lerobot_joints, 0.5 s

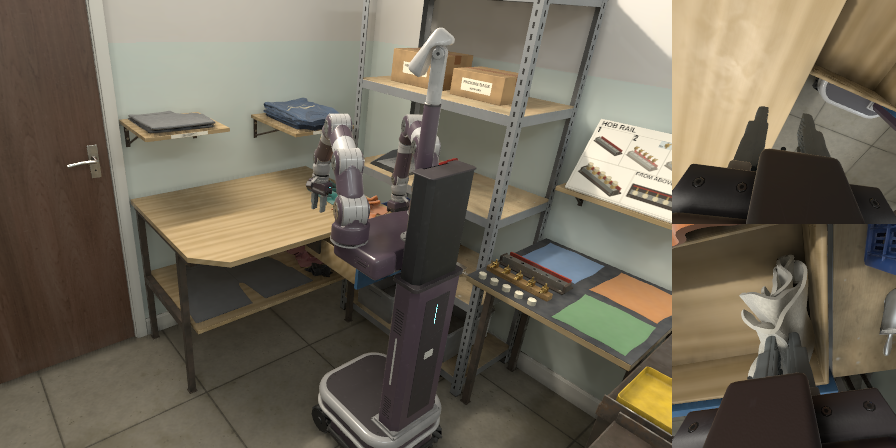R joints 29 31 33 105 -7 16 -21, 331 -345 797, -8 0 -100, 0 -100 0, 12. L joints -24 30 17 91 -2 40 -53, 460 16 920, 4 1 -100, -98 -20 -4, 35. Torso joints 679. Base. Camera -1019 1169 1744, 69 -58 -43, -62 -78 6
{"right_j1.pos": 28.6, "right_j2.pos": 30.6, "right_j3.pos": 32.6, "right_j4.pos": 105.1, "right_j5.pos": -7.5, "right_j6.pos": 15.8, "right_j7.pos": -21.3, "right_grip.pos": 13, "left_j1.pos": -24.0, "left_j2.pos": 30.1, "left_j3.pos": 17.1, "left_j4.pos": 90.7, "left_j5.pos": -1.8, "left_j6.pos": 40.2, "left_j7.pos": -52.9, "left_grip.pos": 37, "t1.pos": 678.6, "forward.pos": 0.0, "left.pos": 0.0, "turn_left.pos": 0.0}

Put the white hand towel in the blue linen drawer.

{"right_j1.pos": 22.7, "right_j2.pos": 37.0, "right_j3.pos": 36.3, "right_j4.pos": 100.8, "right_j5.pos": -11.0, "right_j6.pos": 12.4, "right_j7.pos": -11.1, "right_grip.pos": 7, "left_j1.pos": -23.9, "left_j2.pos": 30.0, "left_j3.pos": 17.1, "left_j4.pos": 90.8, "left_j5.pos": -1.7, "left_j6.pos": 40.1, "left_j7.pos": -52.9, "left_grip.pos": 37, "t1.pos": 678.6, "forward.pos": 0.0, "left.pos": 0.0, "turn_left.pos": 0.0}
